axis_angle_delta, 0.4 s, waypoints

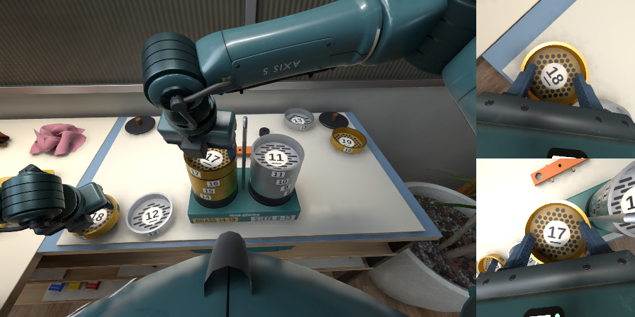R 400 43 191, 37 -7 -93, -18 -98 0, 77. L 353 335 41, 37 24 -90, 58 -81 2, 66. Base. Head -2 47. Camera 109 -3 481, 68 -2 -73, -3 -100 0

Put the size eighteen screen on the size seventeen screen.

right position: -0.1 0.0 -0.1; rotation: 0.16 -0.89 0.44 0.1; gripper: 8.1
left position: 0.0 0.0 -0.2; rotation: 0.09 0.46 -0.88 0.9; gripper: 8.1
base: -0.1 0.0 0.0
head: 0.1 0.0
